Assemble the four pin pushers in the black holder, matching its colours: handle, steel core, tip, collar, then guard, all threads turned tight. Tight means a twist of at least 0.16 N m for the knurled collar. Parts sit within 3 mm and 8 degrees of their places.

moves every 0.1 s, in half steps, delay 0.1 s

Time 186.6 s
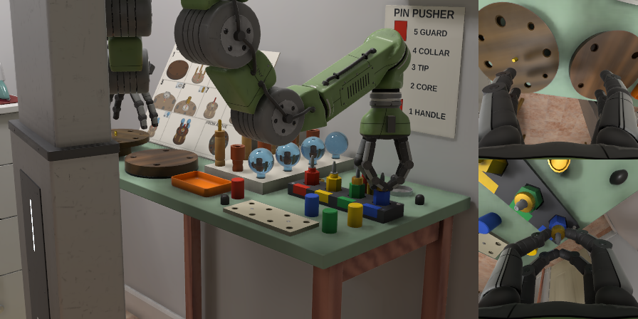C514 R569595566500599485600500495017t518484646i518517647m482507643r482496643e511553529 L427585677500600500577500437126t518574647i518426647m482426647r482574647e439544604

R493500498500536500500t500499500i500501500m500501500r500499500
Rt500499500i500502500m500502500r500498500
Rt500498500i500502500m500502500r500498500
Rt500496500i500504500m500506501r500493501
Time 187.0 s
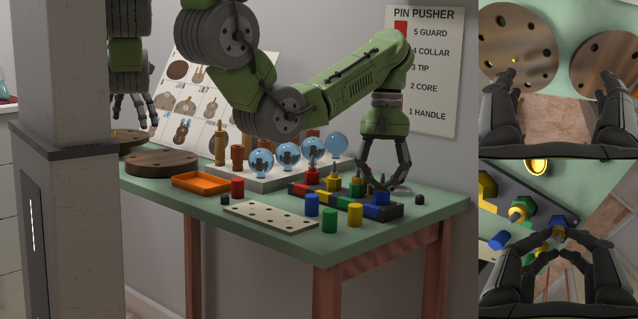C514 R568595566496599485596500472022t518482647i518519647m482509644r482494644e511552529 L427585677500600500578500437126t518574647i518426647m482426647r482574647e439544604

Rm500509502r500488502
Rt500499500i500502500m500509502r500488502
Ri500500499m500507502r500491502
R499498498502498499500
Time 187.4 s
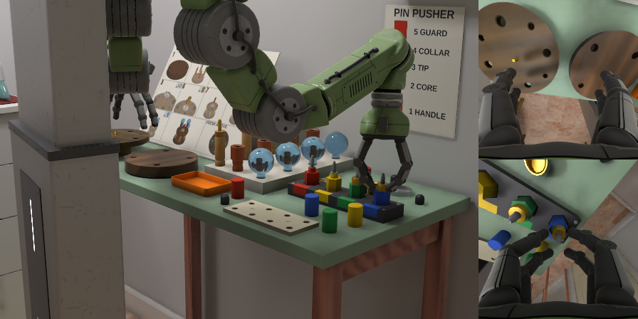C514 R568595566496599485596500472028t518478647i518523647m482518646r482482646e511552529 L427585677500600500577500437126t518574647i518426647m482426647r482574647e439544604

R501498497502490499500i500499500
R504498499500470500500
R506500498500446500500m500501500r500499500
R510500499500420500500
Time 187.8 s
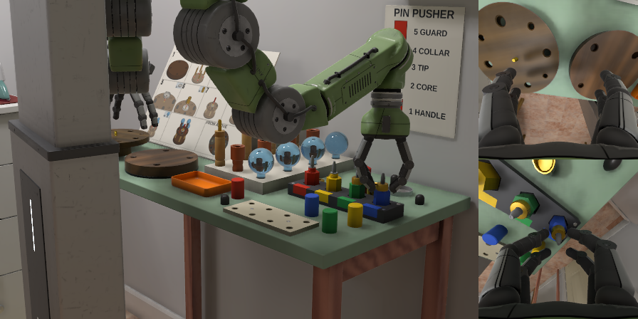C514 R569595566499599486600500495027t518479647i518522647m482521646r482479647e511552529 L427585677500600500577500437126t518574647i518426647m482426647r482574647e439544604

R513500500500398500500
R511498502500390500500
R510498505500390500500
R509500507500390500500
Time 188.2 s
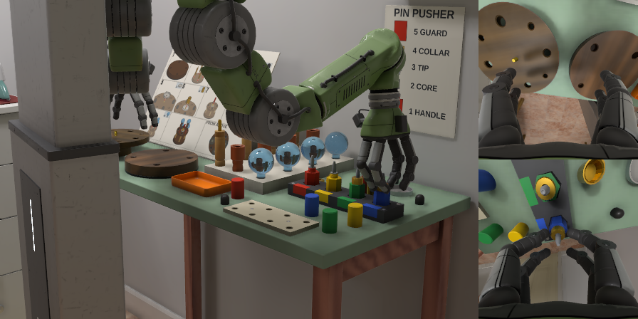C514 R572594567509599488580500560027t518479647i518522647m482521646r482479647e509553528 L427585677500600500577500437126t518574647i518426647m482426647r482574647e439544604

R508500510500388500500
R504498511502388499500
R502498512502388499500
R498500511499390498500
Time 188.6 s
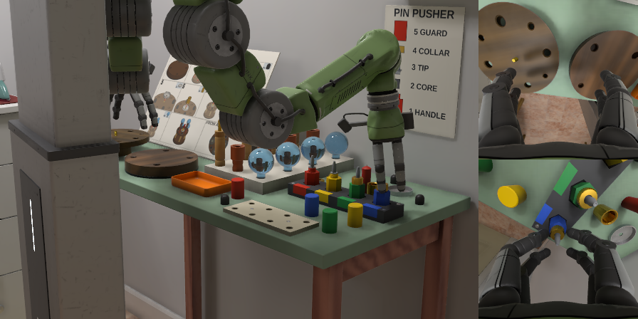C514 R573595570514599499507500600027t518479647i518521647m482521646r482479647e506553525 L427585677500600500577500437126t518574647i518426647m482426647r482574647e439544604

R496500512499388498500
R491500510500388500500
R490498508500388500500
R487498507500388500500
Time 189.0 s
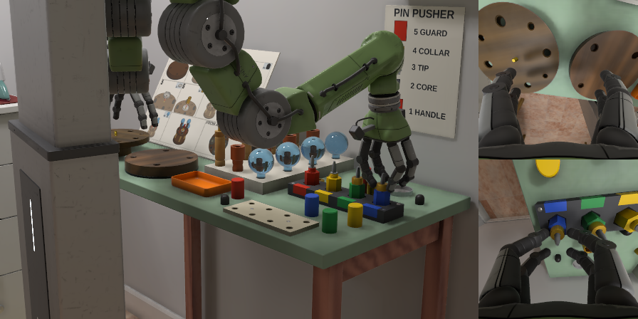C514 R572595573510599511423500564027t518479647i518521647m482521646r482479647e505552523 L427585677500600500577500437126t518574647i518426647m482426647r482574647e439544604

R487500505500388500500
R485498501502388499500
R485498499502392499500
R486498496500410500500
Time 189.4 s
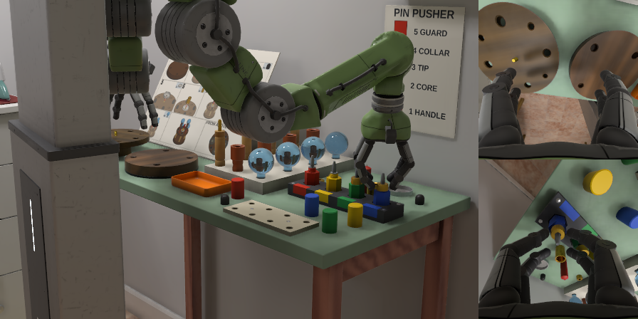C514 R569595574499599515400500495027t518479647i518521647m482521646r482479647e506551524 L427585677500600500577500437126t518574647i518426647m482426647r482574647e439544604

R490500495500432500500t500503500i500497500m500498500r500503500
R494500496500460500500t500505500i500495500m500492500r500505500
R497498497500482500500t500505500i500495500m500495500r500505500
Rt500505500i500494500m500495500r500505500
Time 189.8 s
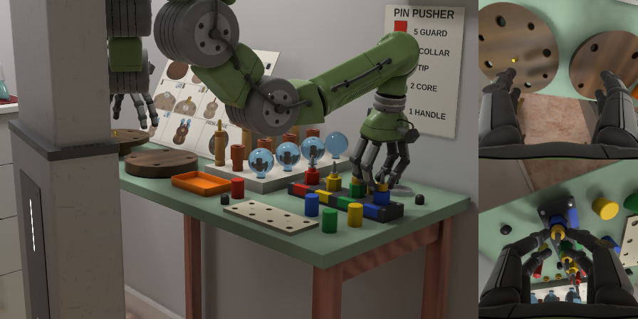C514 R567595574493599513411500453021t518482647i518519647m482517647r482482647e508548524 L427585677500600500577500437126t518574647i518426647m482426647r482574647e439544604

Rt500500499i500499499m500495500r500505500
R499500498t500502499i500497499m500499500r500501500
Rt500509497i500488496m500492497r500508497
R499498498500504500500t500515495i500480492m500485493r500516493
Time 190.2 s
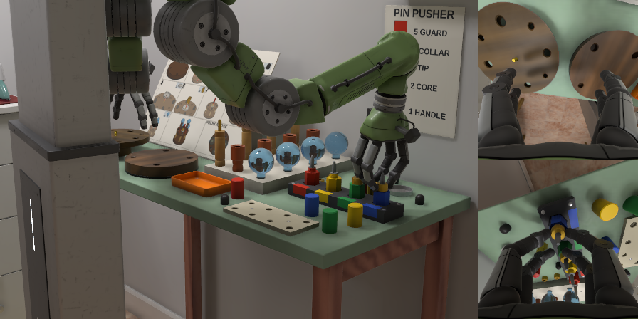C514 R567595574493599513412500453020t518482647i518518647m482513646r482486647e508548525 L427585677500600500578500437126t518574647i518426647m482426647r482574647e439544604

R502498499500522500500t500518493i500475489m500480490r500520490
R504498501500546500500m500486493r500514493
R509498501500574500500t500518492i500474488m500487493r500513493
R511500500500592500500r500513494
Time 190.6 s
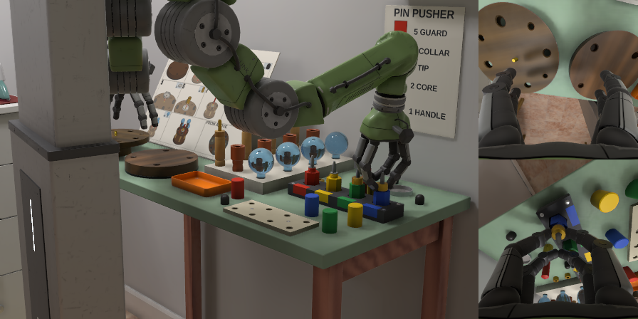C514 R568595574496599515403500476017t518484647i518517647m482505643r482494643e508549524 L427585677500600500577500437126t518574647i518426647m482426647r482574647e439544604

R512500498500598500500
R511498494500600500500
R510498492500600500500
R510500492500600500500
